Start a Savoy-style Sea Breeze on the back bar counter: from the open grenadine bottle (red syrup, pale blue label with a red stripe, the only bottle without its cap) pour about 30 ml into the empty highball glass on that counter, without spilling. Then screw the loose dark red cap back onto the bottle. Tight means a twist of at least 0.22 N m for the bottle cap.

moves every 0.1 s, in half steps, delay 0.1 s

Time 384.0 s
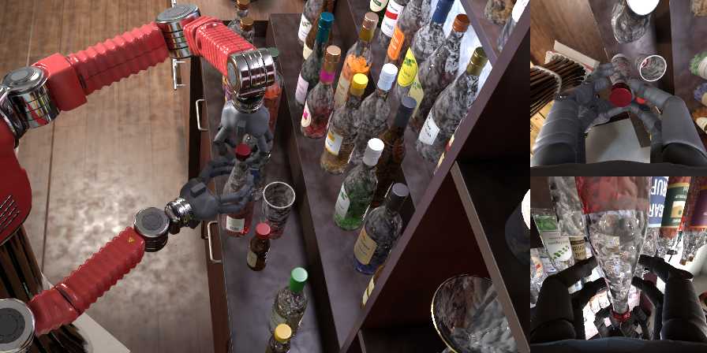C553 R515779459575503566434500575052t518466646i518534646m482526646r482474646e414772361 L515758459501600500598499479031t519524646i518477647m482477646r482523646e479735524

Rt500492500i500508500m500513500r500488500 Lt500499500m500501500
Rt501490499i500509500m500515500r500482500 Li500501500r500499500
Rt501491500i500505500m500511501r500483500
Rt500497500i500501500r500492500 Lt500497499i500504499m500504499r500495499
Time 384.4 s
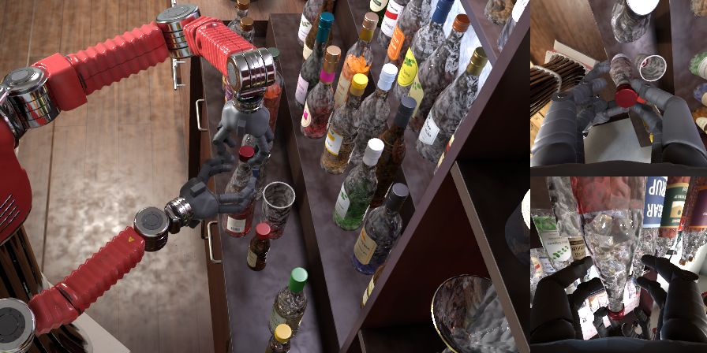C553 R515779459575504566434500575069t518457646i518541646m482538646r482461646e414772361 L515758459501600500598499479033t518525647i518475647m482475647r482525647e479735524

Rt500502500r500500501 Lt500494498i500509497m500509497r500490497
R496496496t500505500r500503501 L498492501i500508498
R487496488 L498480501t500498500i500502500m500502500r500496499e497482499
R475496477t500501500i500501500m500501500r500501500 L494462501t500505501i500493502m500493502r500505501e494468501
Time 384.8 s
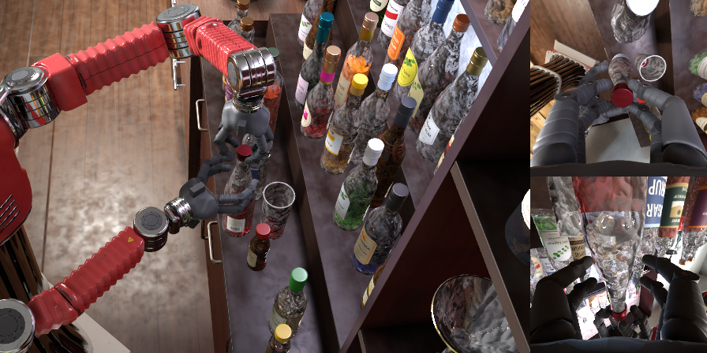C553 R514779458575504566434500575067t519458646i518541646m482541647r482458647e413772360 L515756459501600500598499479021t518520645i518483645m482483644r482518645e479733524

R462496465 L487446500t500506502i500491502m500491503r500509502e489452501
R455496455t500499500m500502500r500499500 L479440502t500503501i500496501m500496501r500505501e486448503
R447498448i500501500 L451450505t500503501i500495501m500496501r500505501e479460515
R438498439 L417464508t500501500i500498500m500499500r500501500e471474530
